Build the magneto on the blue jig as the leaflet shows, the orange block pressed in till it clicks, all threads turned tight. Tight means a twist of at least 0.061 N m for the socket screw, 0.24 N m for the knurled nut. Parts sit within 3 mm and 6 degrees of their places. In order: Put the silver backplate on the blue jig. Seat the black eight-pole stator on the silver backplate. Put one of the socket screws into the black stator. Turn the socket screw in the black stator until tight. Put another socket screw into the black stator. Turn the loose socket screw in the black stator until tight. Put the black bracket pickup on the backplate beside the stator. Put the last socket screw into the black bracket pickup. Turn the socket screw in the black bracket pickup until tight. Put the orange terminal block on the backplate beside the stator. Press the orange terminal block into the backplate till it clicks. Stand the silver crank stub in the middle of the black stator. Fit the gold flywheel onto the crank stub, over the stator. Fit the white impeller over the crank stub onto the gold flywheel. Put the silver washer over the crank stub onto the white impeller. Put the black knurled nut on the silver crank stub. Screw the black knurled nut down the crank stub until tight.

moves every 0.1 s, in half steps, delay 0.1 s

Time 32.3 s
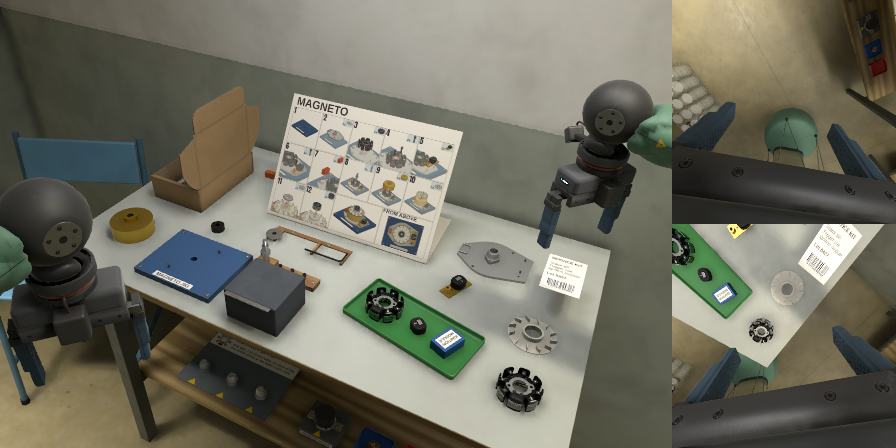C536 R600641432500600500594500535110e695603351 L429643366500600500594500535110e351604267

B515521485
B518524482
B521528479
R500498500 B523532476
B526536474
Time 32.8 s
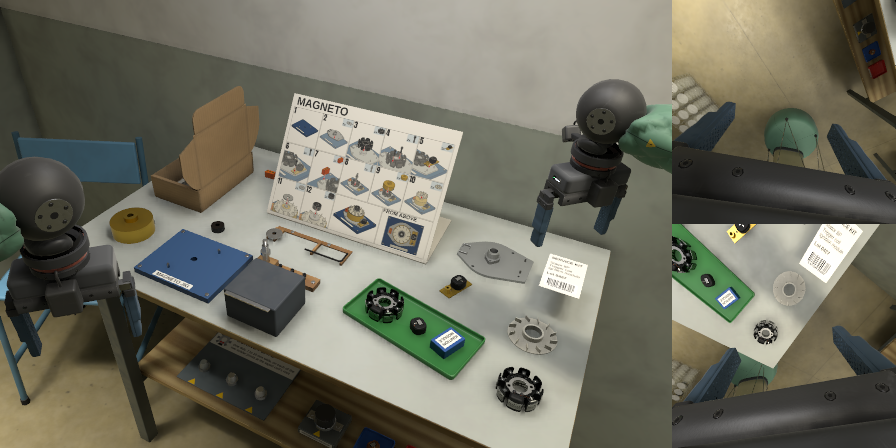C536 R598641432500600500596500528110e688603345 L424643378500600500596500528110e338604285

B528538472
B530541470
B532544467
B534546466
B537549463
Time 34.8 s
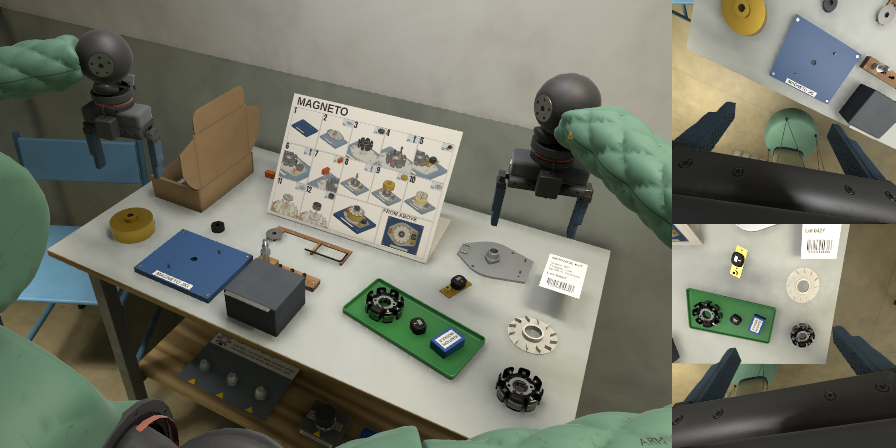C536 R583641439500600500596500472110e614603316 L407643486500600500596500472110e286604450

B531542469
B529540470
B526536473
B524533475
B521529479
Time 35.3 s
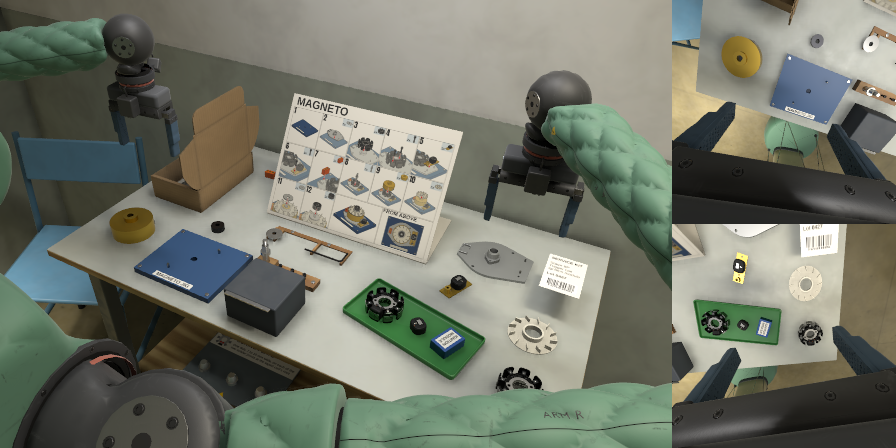C536 R582641440500600500593500463110e599603315 L410643504500600500593500463110e287604484

B519526481
B516522483
B513518486
B511515490
B507510493
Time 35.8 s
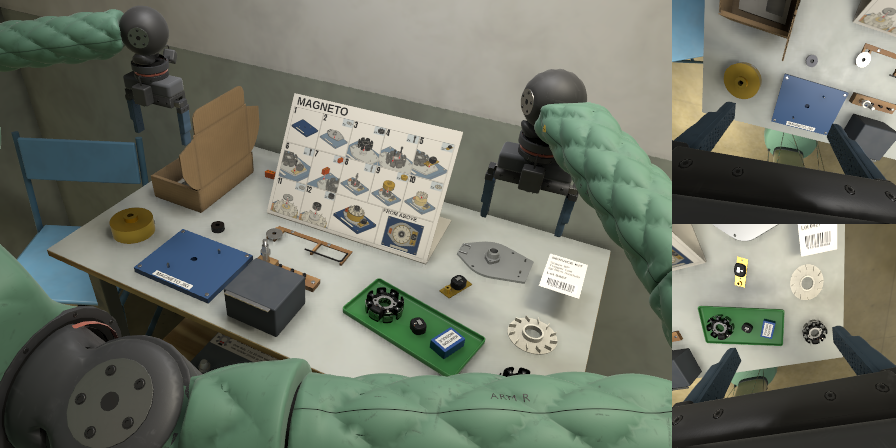C536 R581641441500600500591500458110e591603316 L413643516500600500591500458110e289604502

B504506495
hold
hold
hold
hold
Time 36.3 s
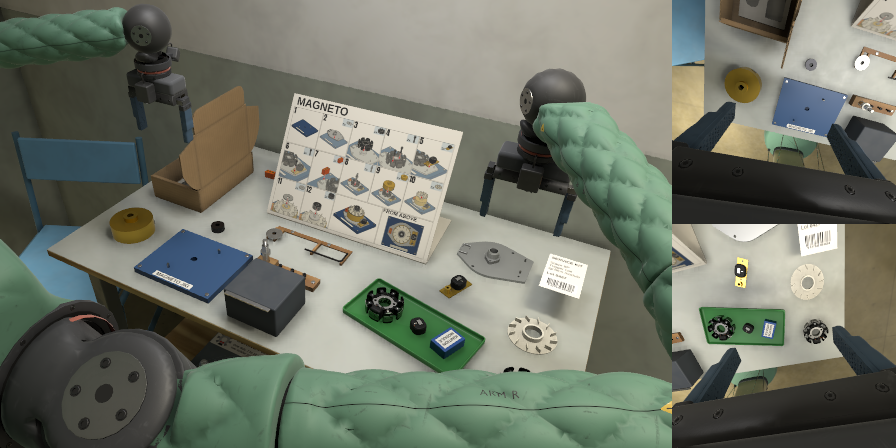C536 R581641441500600500590500457110e589603315 L414642516500600500590500457110e289604504

hold
hold
hold
hold
R500506508500502500460 L486504499
R503518524500504500460 L470514503
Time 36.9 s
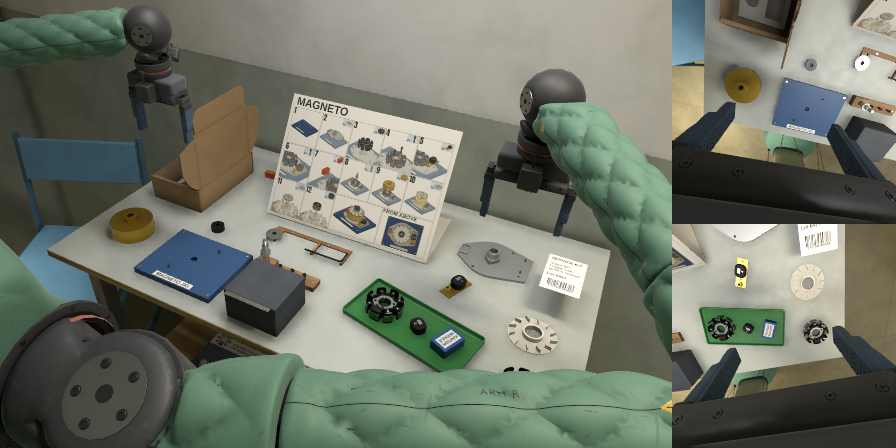C536 R581641441500600500590500457110e589603316 L414643516500600500590500457110e288605504

R508536547500508500460 L444528508
R513552567500512500468 L422540509
R515566581501514499500 L406550510
R519574589501516499500e500502598 L396556511e417530451
R520578593501518499500e497504606 L391558511e416526444
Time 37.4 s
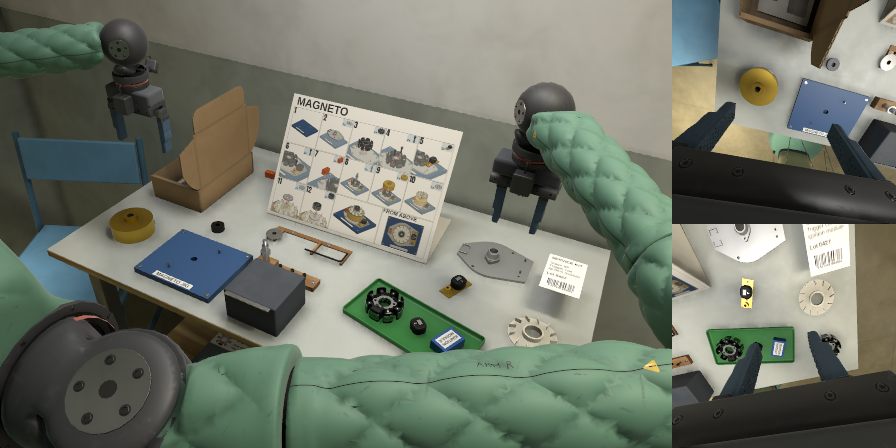C536 R585657460499600500585500447048e590604333 L393655519500600500590500457110e270612494

R520576593501518499500e494510609 L393554511e419526441
R522576592501516499500e490516610 L396556511e426526443
R522576592501516499500 L399554511
R520570584501516499500 L416544509
R519566580501514499500 L432536506
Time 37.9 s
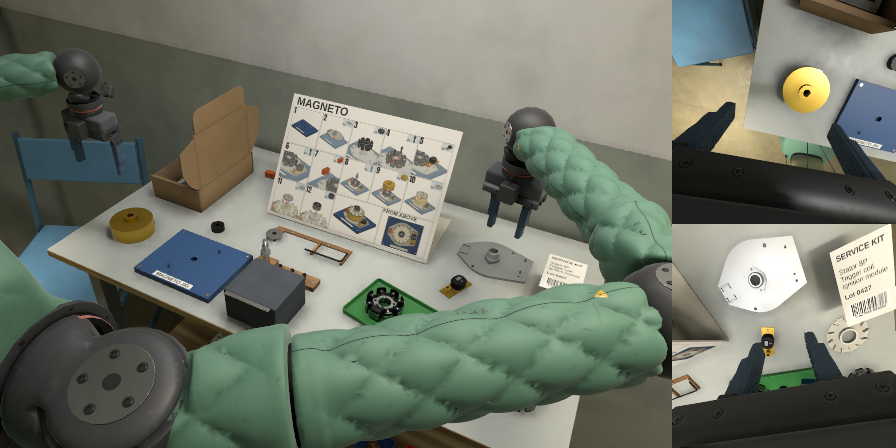C536 R591678485500600500576500434048e588608358 L366670522500600500590500457110e249618476

R517554566501512499500 L456522502
R513542550501510499500 L472512502
R510524532501506499500 L489502500
R505514517
R503504506501502499500 L500496497
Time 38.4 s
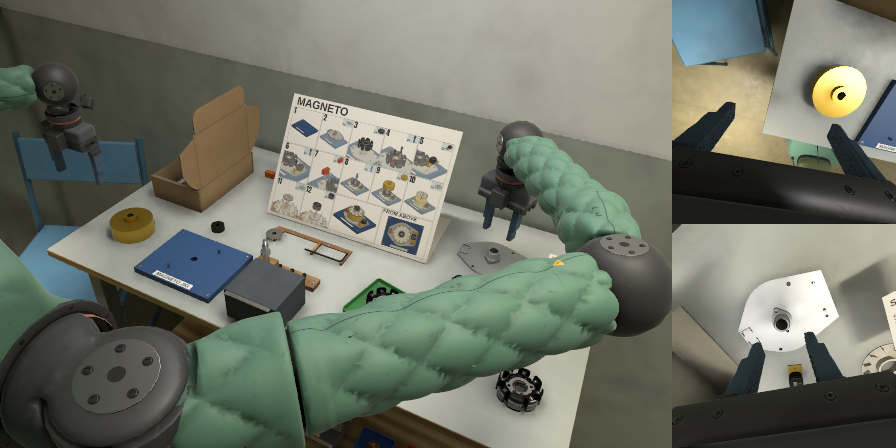C536 R594689497500600500571500429048e584612372 L359674523500600500590500457110e244619471

hold
hold
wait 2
L500496497
R502496496 L502494496
R502494496
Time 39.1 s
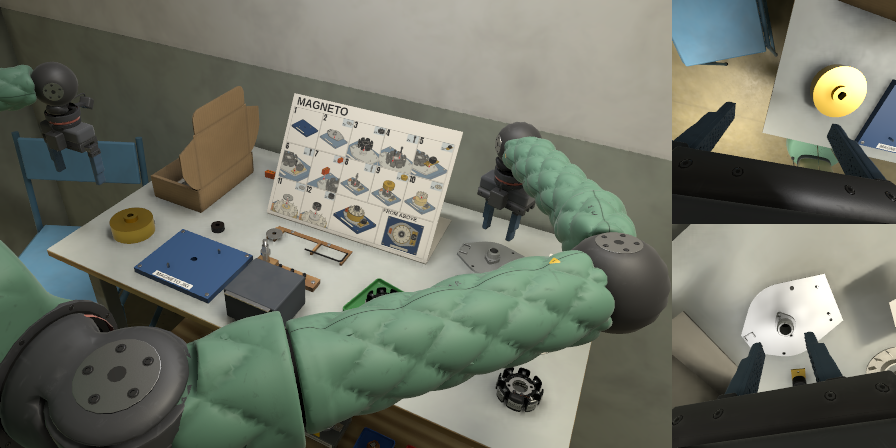C536 R594689498500600500570500429048e584612372 L359674523500600500590500457110e244619471

hold
L500496497
hold
R499500499
R500508497
R500520497
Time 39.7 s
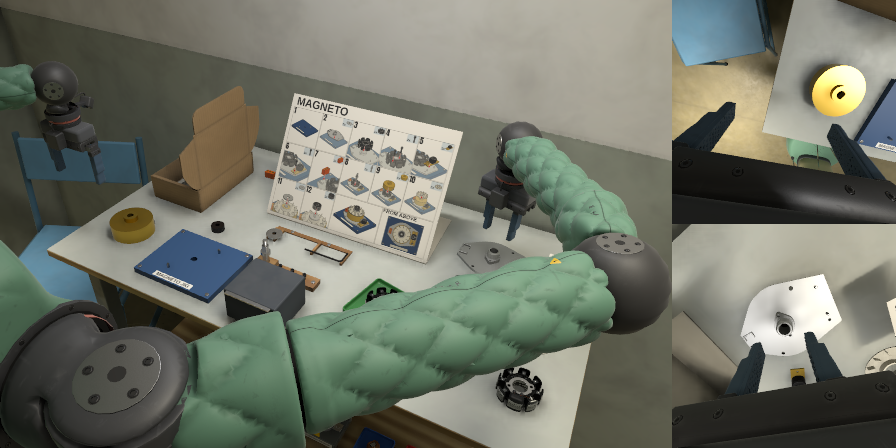C536 R594689498500600500570500429048e584613372 L360673523500600500590500457110e244619471

R499538496e493514522
R499552496e493520522
R500548497
R500540497
R499528496
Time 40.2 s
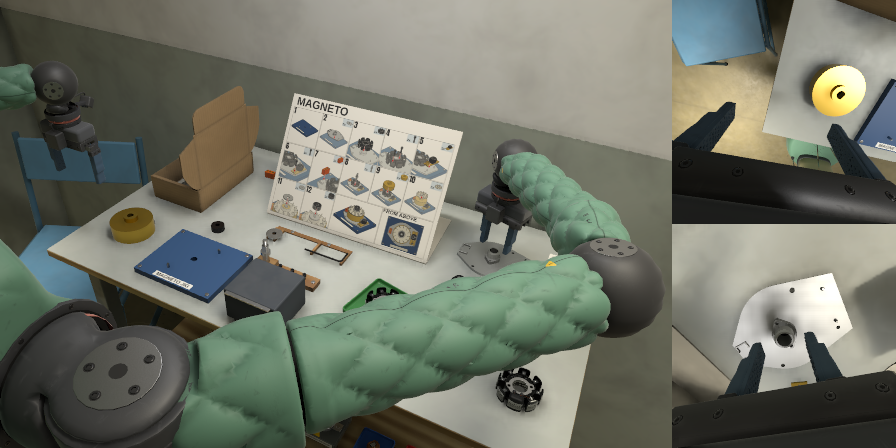C536 R594700498500600500570500429048e584617374 L360673523500600500590500457110e244619471

R500516497
R500504497
hold
hold
hold
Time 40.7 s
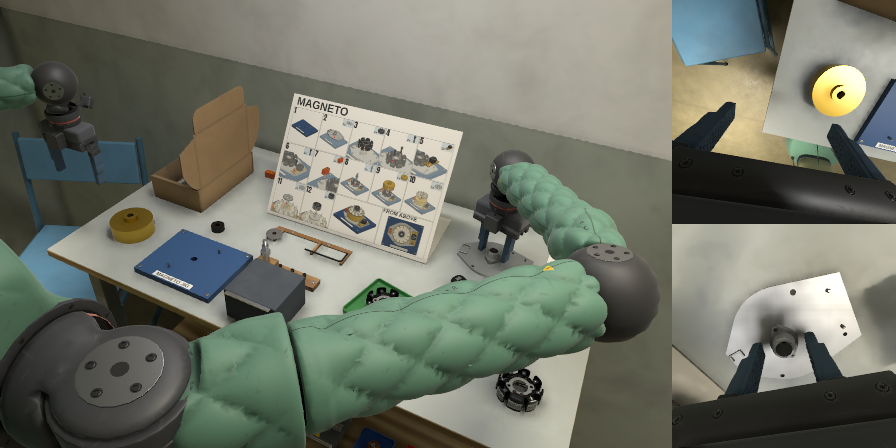C536 R594704497500600500570500429048e584618374 L360673523500600500590500457110e244619471

R501498499500500500460
R500498497500500500460
R499498499500500500460
R499496499500500500475
hold
R500496497
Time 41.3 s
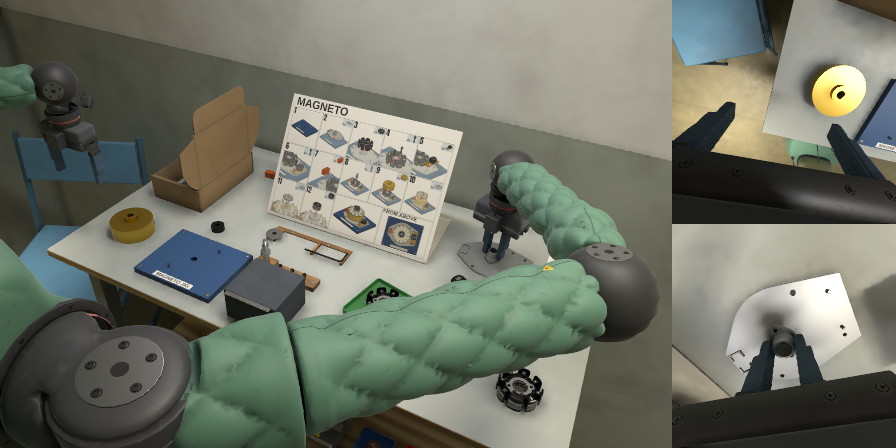C536 R594704497500600500570500429025e584618374 L360673523500600500590500457110e244619471

R500492497
R500484497
R500468497
R500448497
R500438497
R499438499
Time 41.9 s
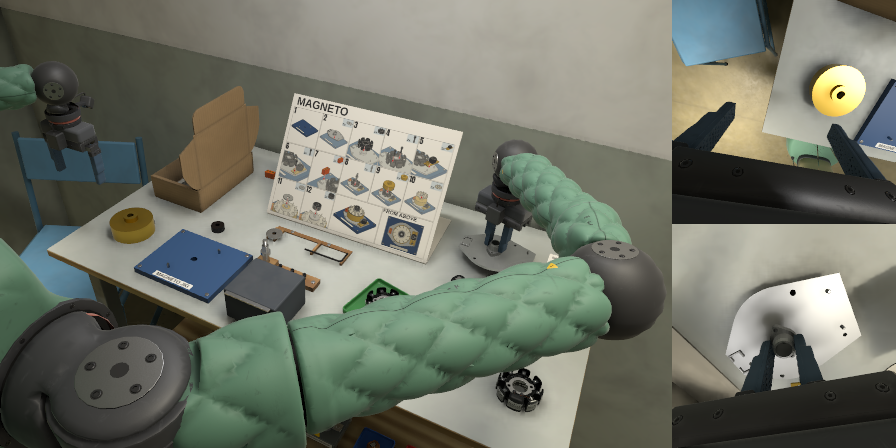C536 R594693497500600500570500429025e584614372 L360673523500600500590500457110e244619471

R500450500
R500466500
R500480497
hold
hold
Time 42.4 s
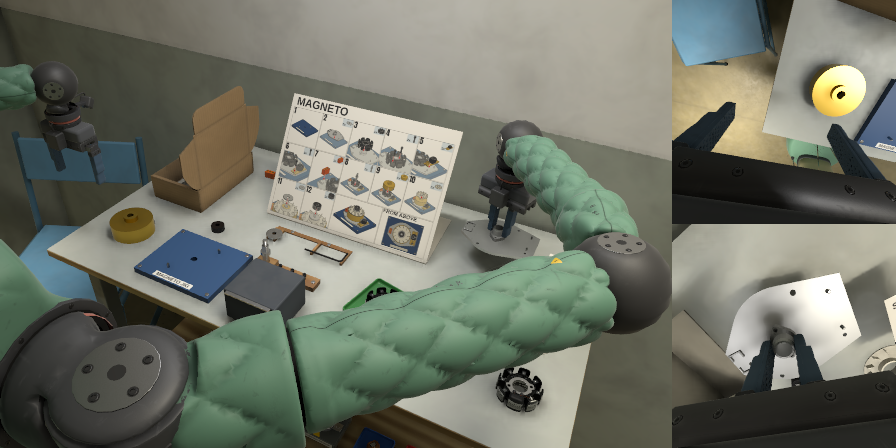C536 R594687497500600500570500429025e584612371 L360674523500600500590500457110e244619471

hold
R496482496
R491466490
R476452468e504482483
R457448444e510480461
R441458424e514488441
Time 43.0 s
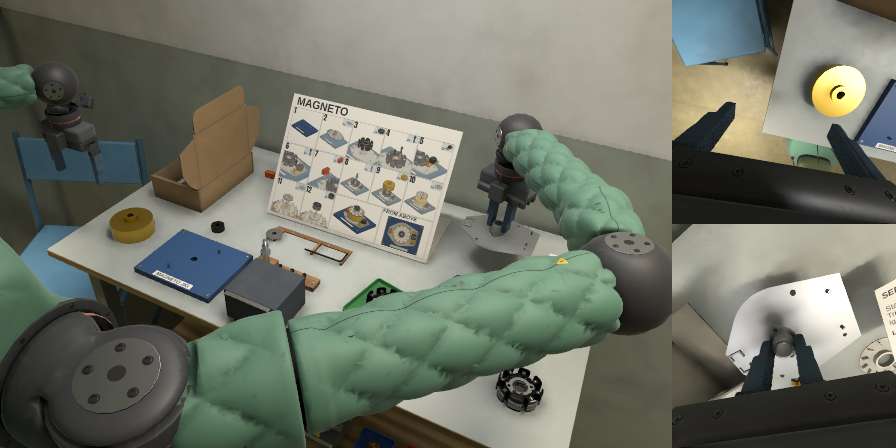C536 R589680491501600500570500429025e586608364 L360674523500600500590500457110e244619471

R430470412e514492433
R423488405e513500431
R421492405e510500434
R419498403499498501500e509506432
R416496403e507508434
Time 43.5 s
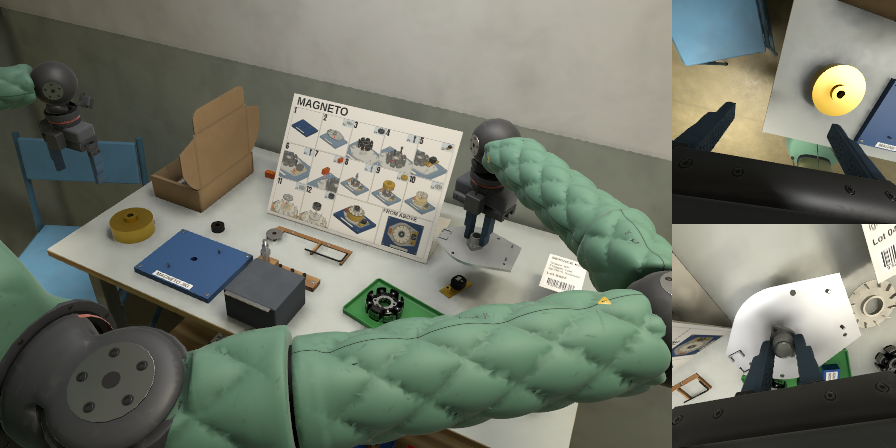C536 R571676469501600500570500429025e590607342 L360674523500600500590500457110e244619471

R409496413e503508453
R399498422e501506469
R389498441e500502494
R381498459e501498516
R375498482e498490548
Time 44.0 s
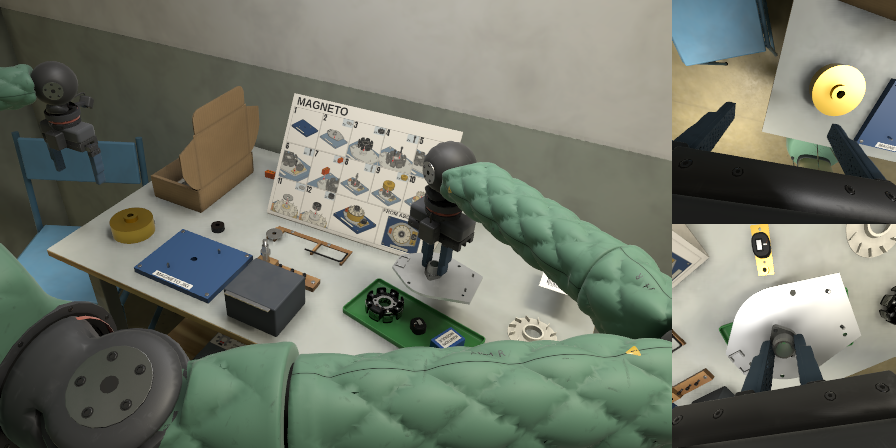C536 R545676450501600500571500429025e591608333 L360673523500600500590500457110e244619471

R374498502e495486575
R373496521e491488600
R378496533e485486614
R384496542501498501500e478486621
R381496544e470486628
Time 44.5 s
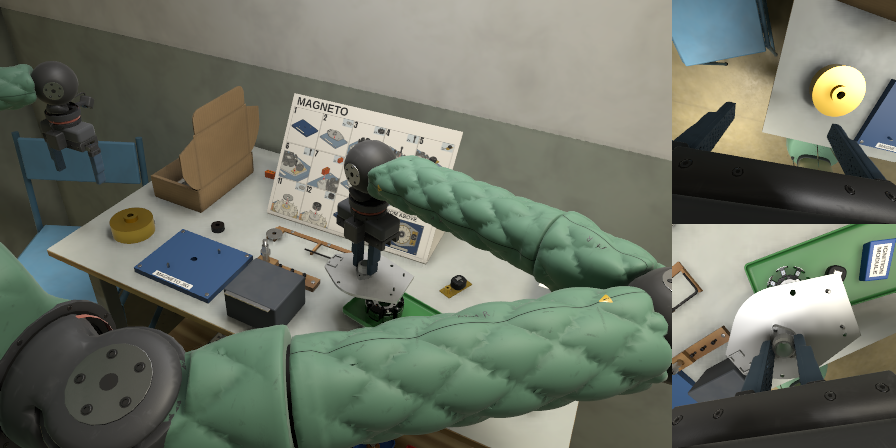C536 R512676454500600500571499429025e587603358 L360674523500600500590500457110e244619471

R383496545e462486630
R382496546e456492633
R385496546e448492629
R386498545e442492623
R385496546e437500623
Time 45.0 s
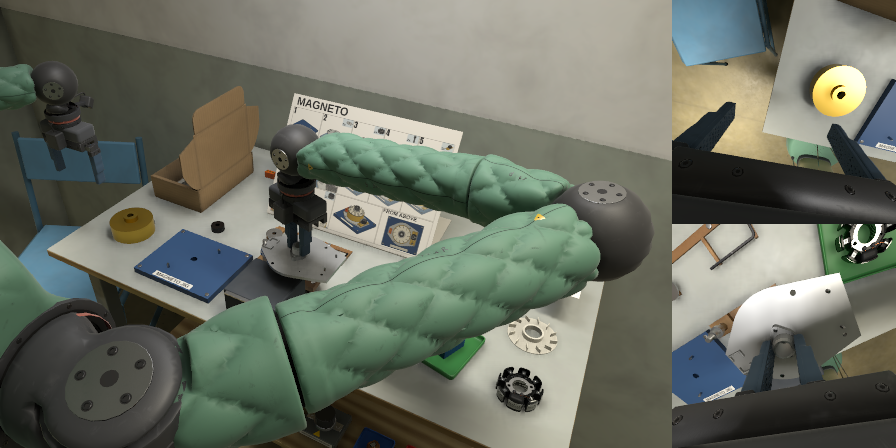C536 R481676466500600500571500430025e575600391 L359674523500600500590500457110e244619471

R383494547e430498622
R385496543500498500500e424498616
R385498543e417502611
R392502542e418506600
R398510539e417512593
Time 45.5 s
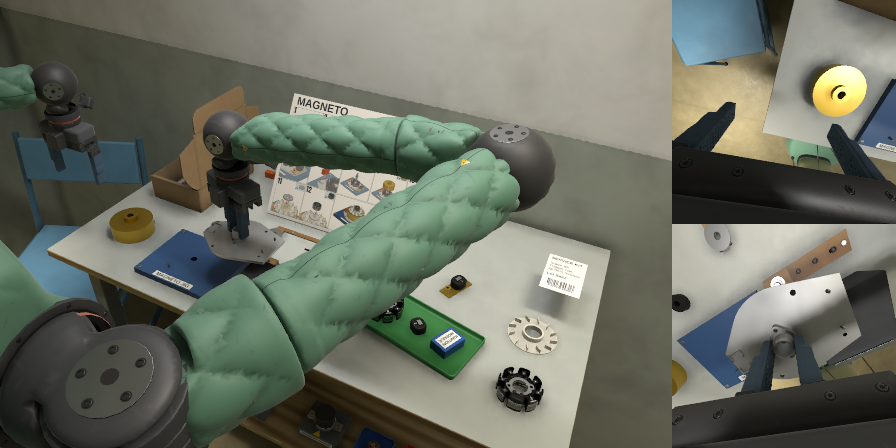C536 R449677479501600500572499430025e555598420 L359674523500600500590500457110e244619471

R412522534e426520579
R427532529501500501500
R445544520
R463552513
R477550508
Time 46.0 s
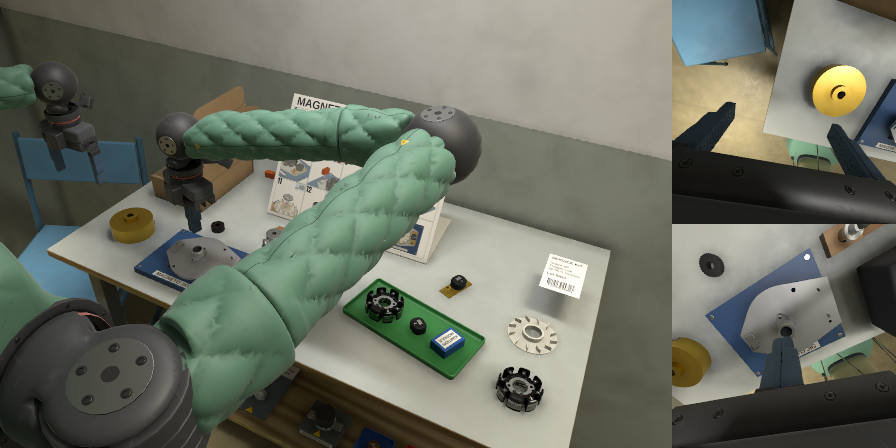C536 R428687488500600500572500430000e540605435 L359674523500600500590500457110e244619472

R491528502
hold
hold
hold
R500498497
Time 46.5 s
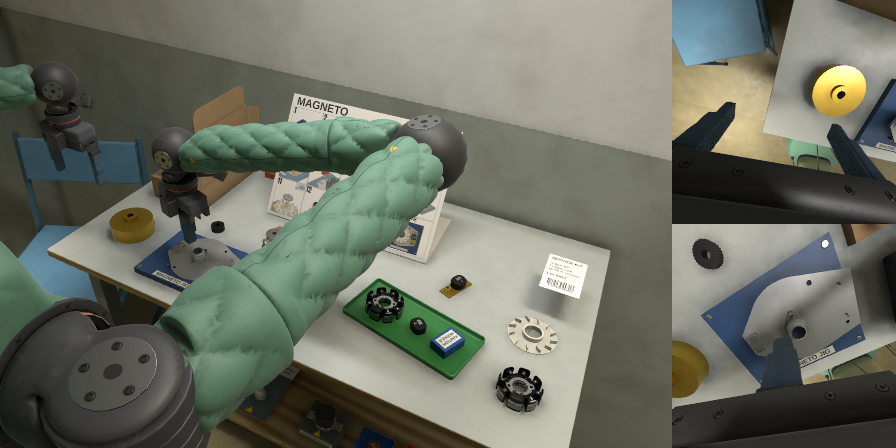C536 R427691488500600500572500430000e538607437 L359673523500600500590500457110e244619471

hold
R503498497501500499540
R506498495503500497540
R509500489507500496540
R512502486509500495523
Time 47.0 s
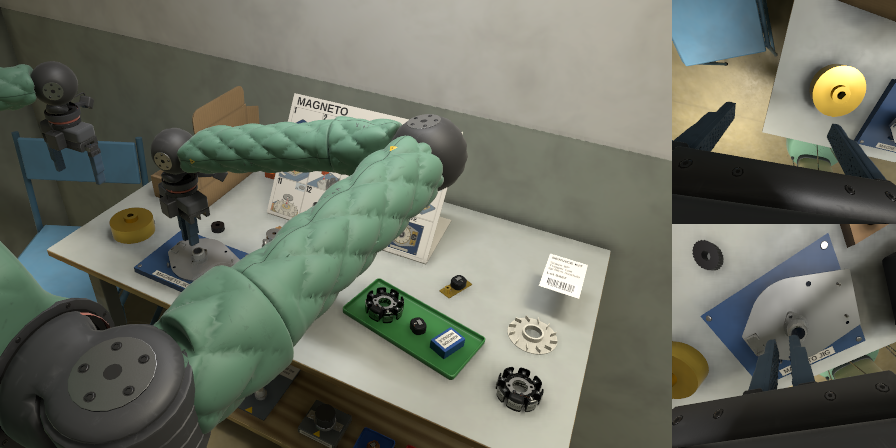C536 R428692488502600502572500430044e539606436 L359674523500600500590500457110e244619472

R513502488509500495500
R512506489509500495500
R510514491507500493500
R509522495504500496500
R504522499
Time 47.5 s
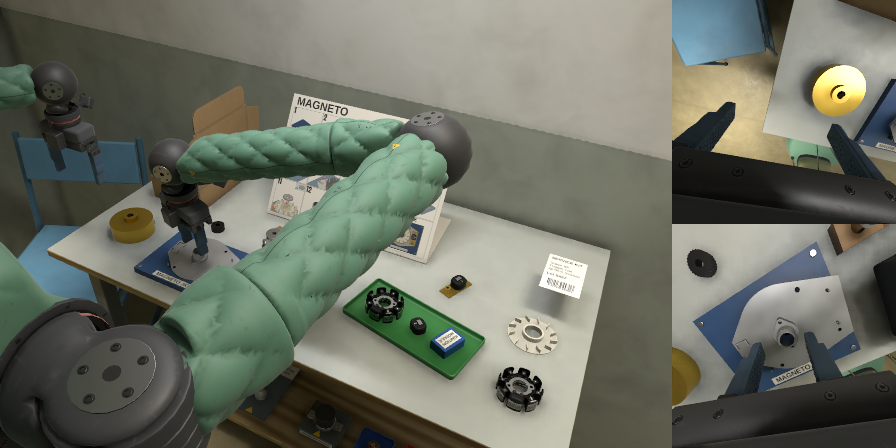C536 R430695486507599509572502431048e539606436 L359673523500600500590500457110e244619472

R501518499
R501510499
R501504499
hold
hold
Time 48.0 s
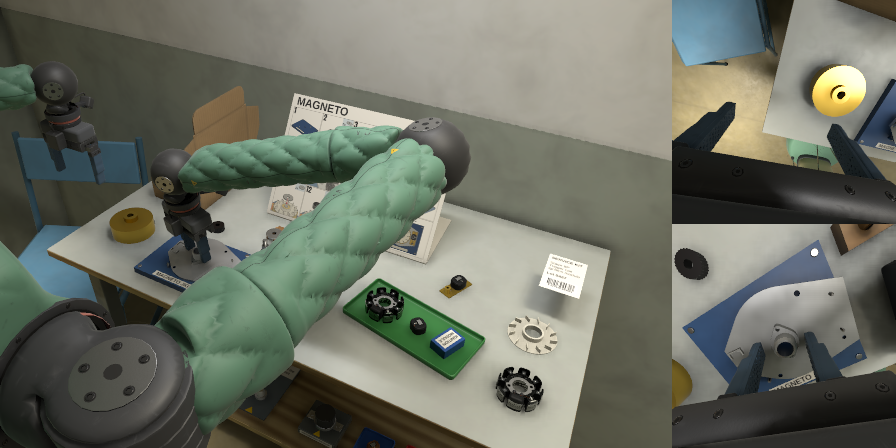C536 R431698486507599509572502431048e539608436 L359673523500600500590500457110e244619472

R500496497500500500460
R500496497500500500460
R500498497500500500460
R501498499500500500466
hold
R501492499497500503500
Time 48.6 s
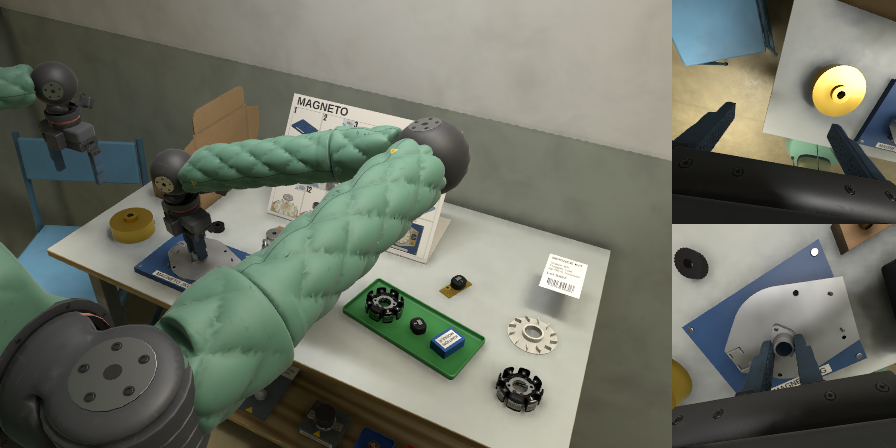C536 R431698486507599509572501431025e539608436 L359673523500600500590500457110e244619472

R501484499493500507500
R496480504490498509500
R487482509490494509500
R481488512491492505500
R483494511496492501500
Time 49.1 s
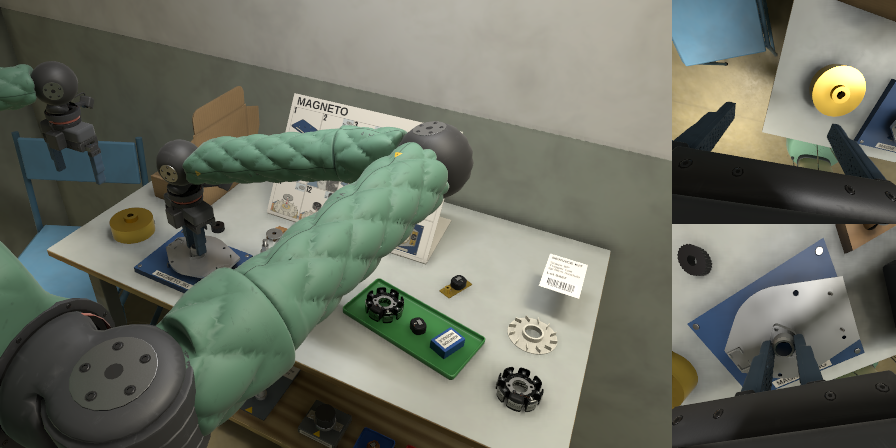C536 R428696488500600500574500433025e539610436 L360673523500600500590500457110e244619471

R487496507500494500500
hold
hold
R502502496
R500510494
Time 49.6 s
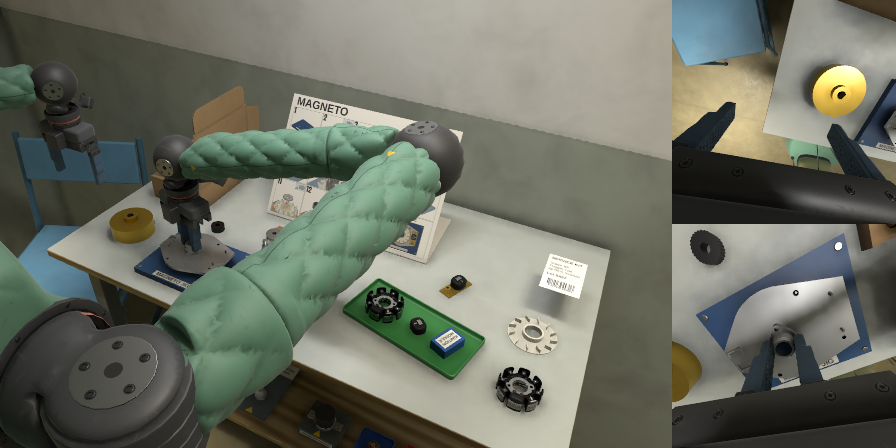C536 R427696489500600500576500435025e538610437 L360673523500600500590500457110e244619472

R499514496e493510507
R500514497
R500510497
R500506497
hold
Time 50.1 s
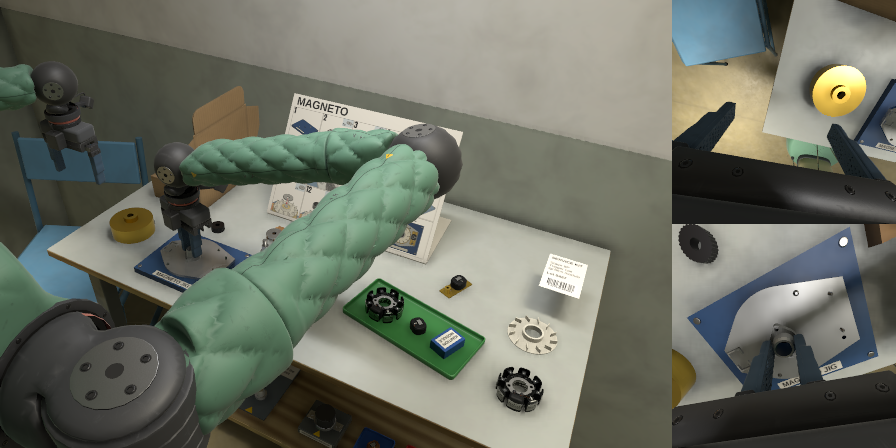C536 R426700489501600500576500435025e537612438 L359673523500600500590500457110e244619471

hold
R500500497499500501540
R500500497499500501540
R500500497501500501540
R501498499501500501540
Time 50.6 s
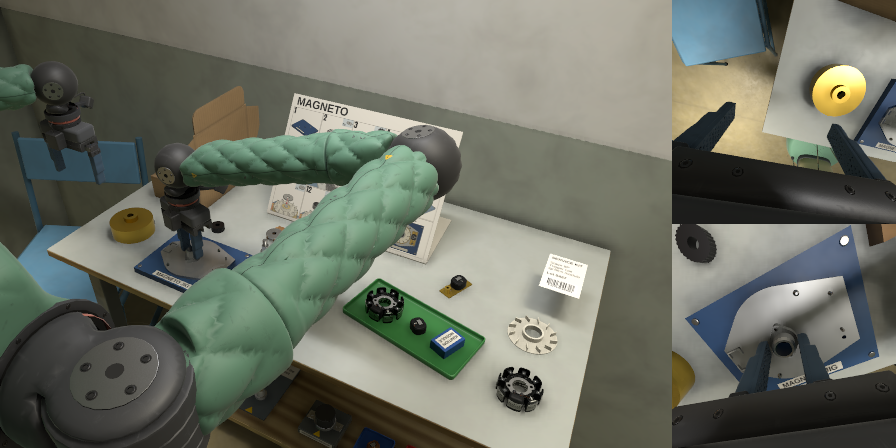C536 R426700489500600500576500435054e537612438 L359674523500600500590500457110e244619472

R503496497500500500540
R502496496500500500525
R500498497
hold
R500494497
R500482497
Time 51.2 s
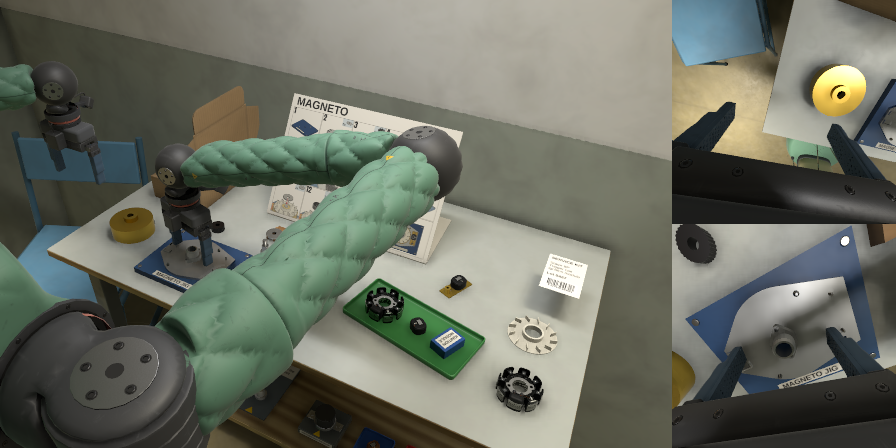C536 R426700489500600500576500435096e537612438 L359674523500600500590500457110e244619472

R503464497
R513438491
R529420481
R557426467500502500500e544458457
R584444455
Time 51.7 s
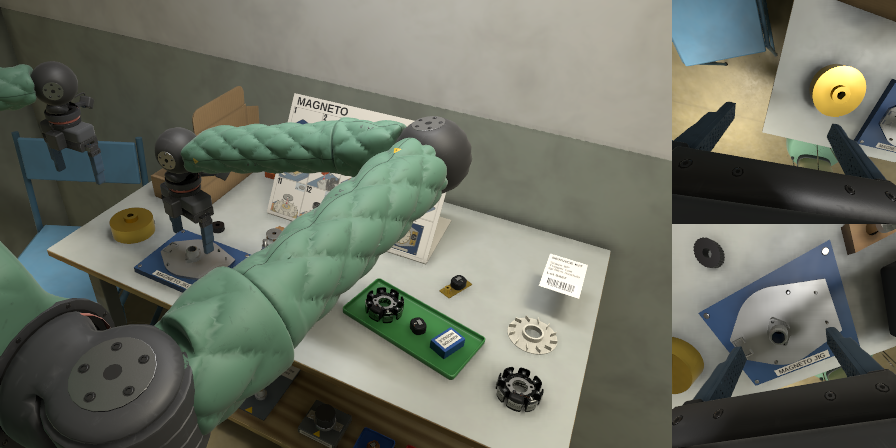C536 R433685486500600500576500434096e544603431 L359674523500600500590500457110e244619472

R603464446500504500500
R607482442
R613492440e582502403
R612496438499502499500e577502400
R612498438499504499500e571504394
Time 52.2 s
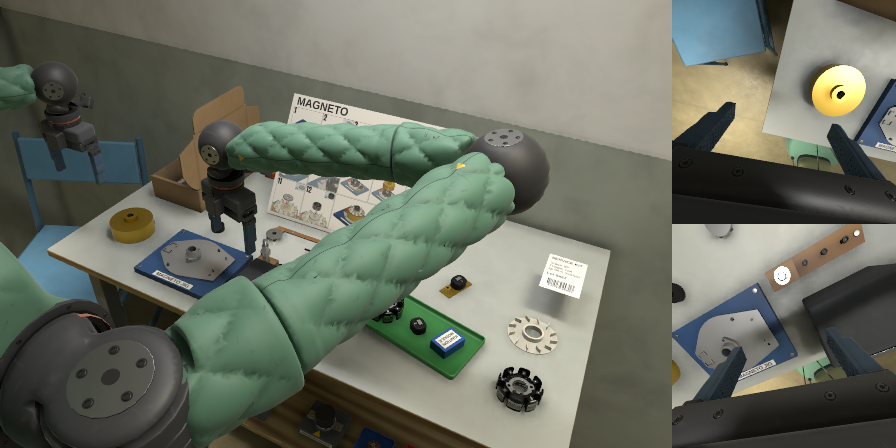C536 R461680471500600501574500433096e567600405 L360673523500600500590500457110e244619471

R614498438500504500500e569512385
R613498440500504500500e560512382
R616498437e556512375
R613500437499502499500e548518377
R613496440499504499500e541512376
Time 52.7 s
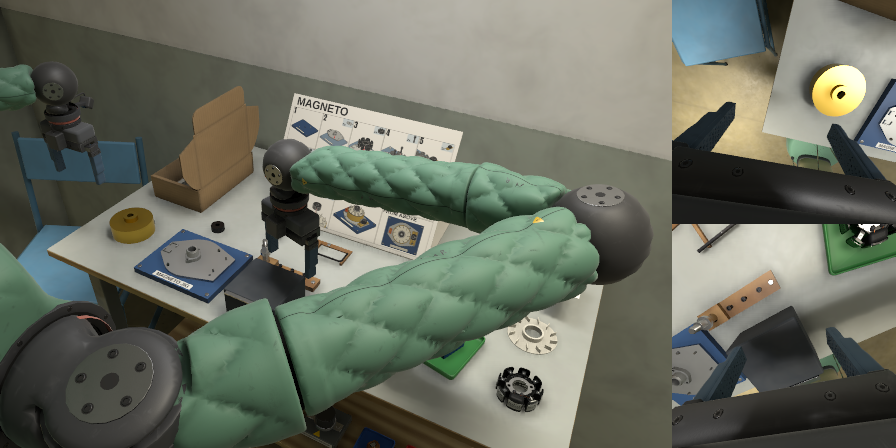C536 R492680455500600501572501431096e584603370 L360673523500600500590500457110e244619471

R613498440e534518374
R614498438500504500500e527524370
R614498438e518520372
R614500438499504499500e512518375
R613498440e505520381
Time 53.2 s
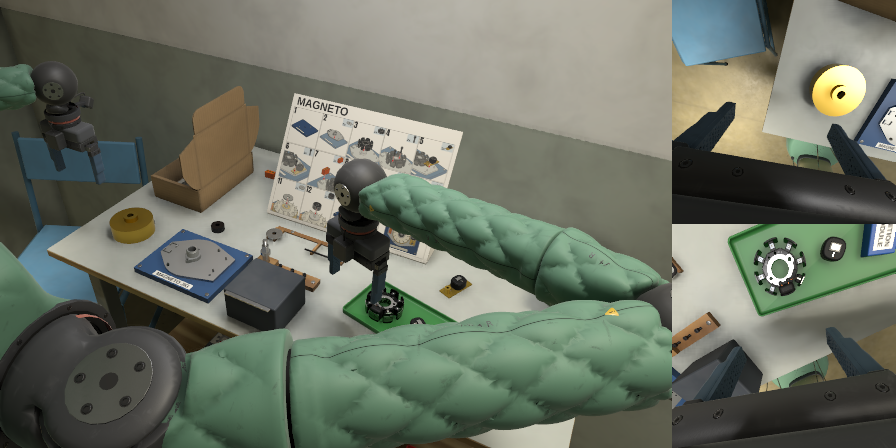C536 R523681439500600500570501428096e591608333 L360673523500600500590500457110e244619471

R614498438500504500500e496526387
R616498437e492528388
R614498438500504500500e487522398
R613498440
R613498440499504499500
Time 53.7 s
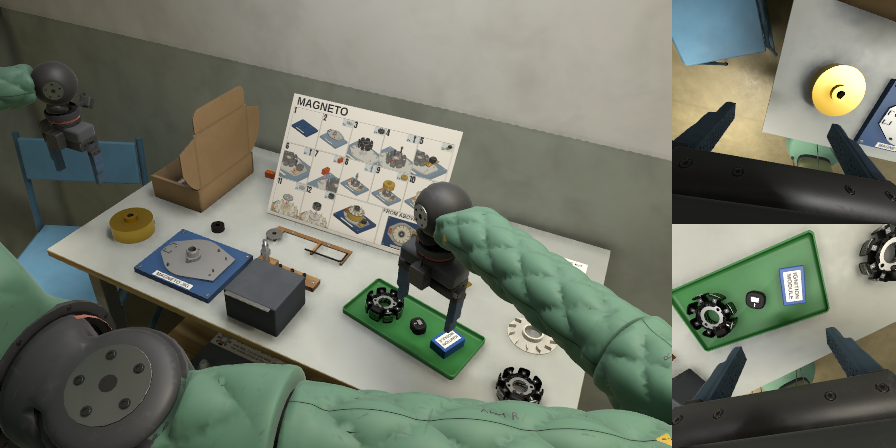C536 R553681423499600501568501426096e588615301 L360673523500600500590500457110e244619471

R609500441
R604506445500502497500
R593518450500502497500
R581528455
R561538466500502500500
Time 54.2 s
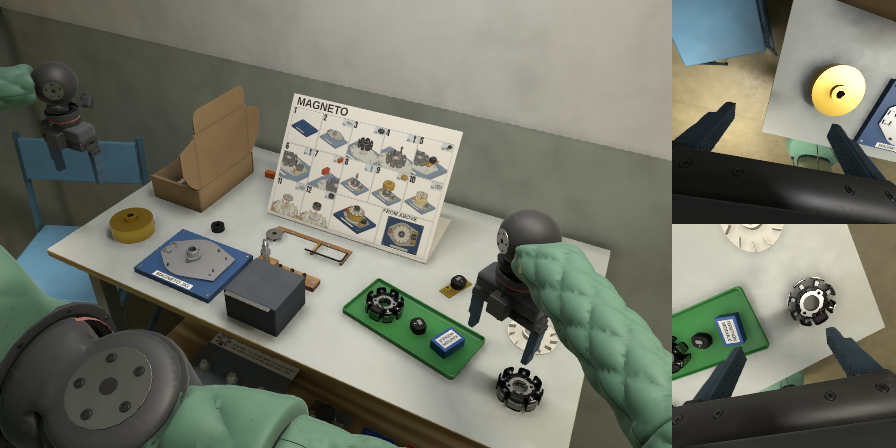C536 R578684410500600500566500425096e583620283 L360673523500600500590500457110e244619471

R539544478500502500500
R519538488
R506524495
R499510499
hold
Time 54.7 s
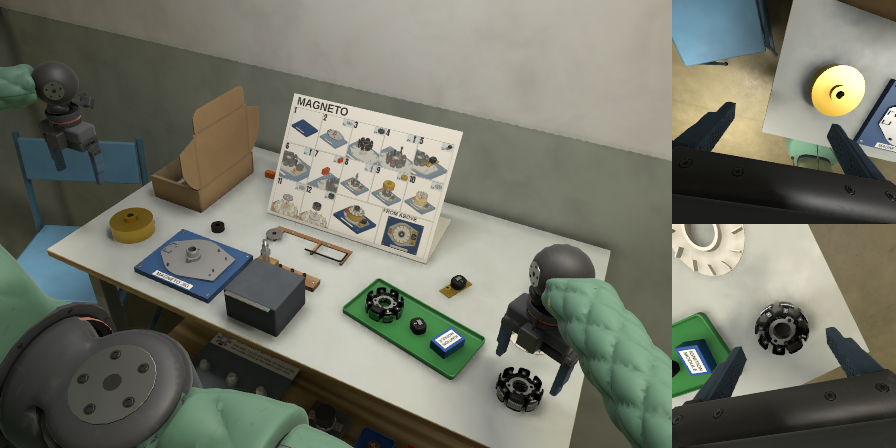C536 R586693406500600500565500424096e582621280 L360673523500600500590500457110e244619472

R497496500
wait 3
R497496500
R496496501
hold
hold
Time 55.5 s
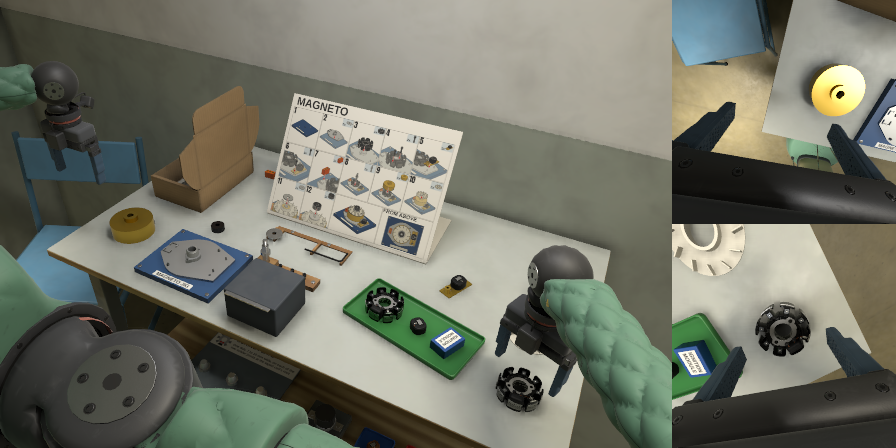C536 R586693406500600500565500424096e582621281 L360673523500600500590500457110e244619472

hold
R499510499
R497526500
R497540500500498500500
R497546500
R499536499
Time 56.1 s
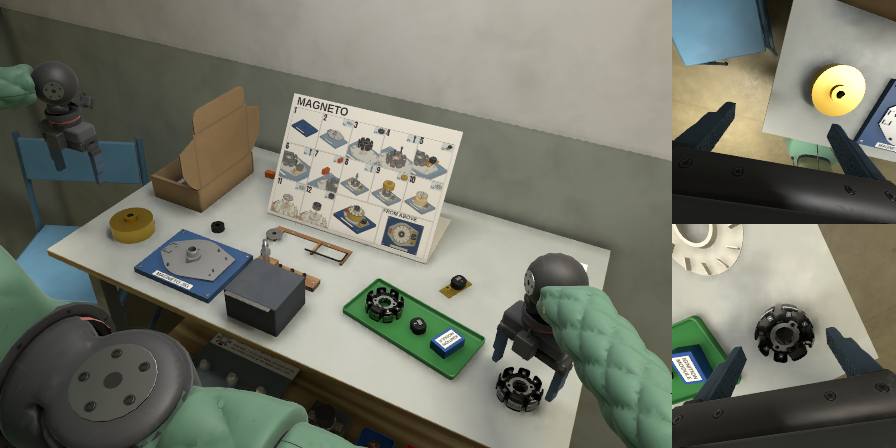C536 R585701407500600500566500425096e583622282 L360673523500600500590500457110e244619472

R497522497
hold
hold
hold
R500498500500500500460
